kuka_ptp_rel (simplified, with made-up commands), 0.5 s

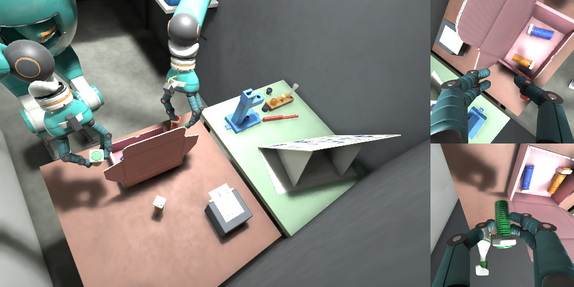R joints 136 57 -84 98 79 -74 -20, 645 -63 173, 46 9 -88, -8 100 6, 22, tips 0 -20 145, 12 19 147, -12 19 147. L joints 126 71 -74 92 -89 75 -110, 664 181 173, 34 -17 -92, -89 -36 -26, 40, tips 0 29 146, 12 -28 147, -12 -28 147. Torso joints 219. Base. Camera 966 -129 727, -27 50 -82, 65 72 23

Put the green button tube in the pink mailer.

R: PTP_REL {A1 0.40, A2 -25.28, A3 -0.12, A4 -31.15, A5 12.42, A6 -9.28, A7 0.96}
R: GRIP(7.0)
L: PTP_REL {A1 1.10, A2 -5.52, A3 1.22, A4 -19.64, A5 10.12, A6 4.11, A7 -34.32}
L: GRIP(40.0)
SET_torso({t1 -1.2})
